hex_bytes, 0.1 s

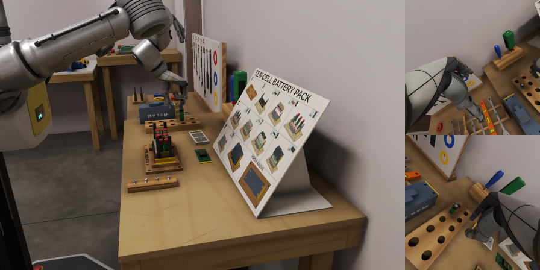R -109 343 1191, 0 100 -1, 89 1 45, 14, tips 15 29 134, 17 72 136, 6 47 80, -11 43 71. L -151 123 1405, 0 100 0, -98 0 -21, 104, tips 9 10 133, 25 -112 135, 6 -113 135, -11 -113 131. Base. Camera 448, -1 36 93, 100 2 0

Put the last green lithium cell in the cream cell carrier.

8B989F8277F77FF7B1DE3800800800800800800800800800800800800800800800800800800000800800800800800800800800800800800800800800800
